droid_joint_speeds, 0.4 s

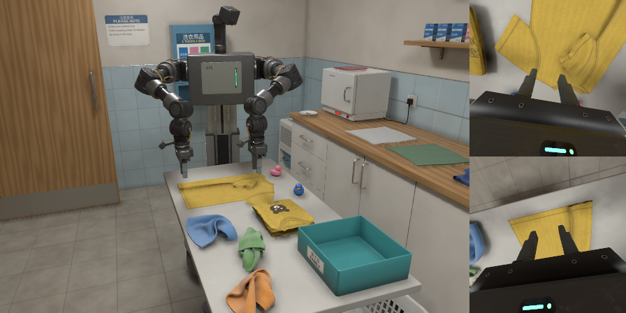R joints 92 16 -120 73 -62 11 45, 603 -192 917, 0 0 -100, -97 -24 0, 42. L joints 92 10 -119 75 -63 9 80, 586 134 917, 0 0 -100, -97 -23 0, 42. Torso joints 816. Base. Camera 2124 -52 1533, -94 5 -34, 6 100 -2

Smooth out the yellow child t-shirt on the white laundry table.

[-0.02, -0.03, -0.02, -0.09, 0.01, 0.04, -0.04, 0.62, -0.02, -0.03, -0.02, -0.08, 0.01, 0.04, -0.04, 0.61, 0.000, 0.024, 0.000, -0.002]
